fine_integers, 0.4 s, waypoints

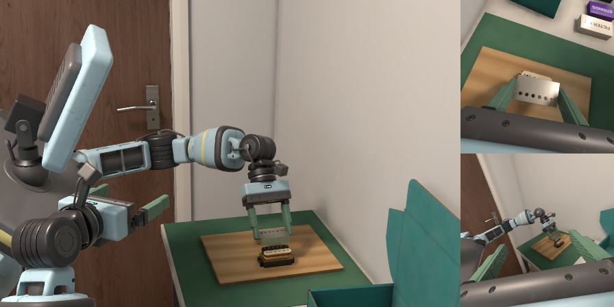R 386 -140 1132, 38 92 -7, 93 -38 3, 110. L 634 226 881, 20 -55 -81, -94 -35 1, 71. Camera 599 -1050 1552, -5 94 -35, 100 6 1
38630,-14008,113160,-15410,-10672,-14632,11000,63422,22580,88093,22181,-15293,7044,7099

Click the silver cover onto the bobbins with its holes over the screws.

38615,-14013,113162,-15403,-10677,-14633,11000,63756,22657,87679,21623,-15935,6904,6101
